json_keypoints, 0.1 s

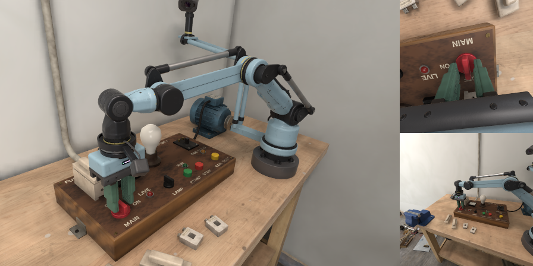R 540 -130 972, 0 0 -100, 100 0 0, 27. Camera 784 238 1340, -73 -54 -42, -62 78 9
{"arm": {"points": [540.2, -129.6, 1092.2, 516.5, -130.0, 972.3, 563.0, -130.1, 972.2]}}

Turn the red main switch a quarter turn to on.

{"arm": {"points": [539.8, -130.6, 1085.2, 525.5, -130.2, 965.3, 554.0, -130.1, 965.2]}}
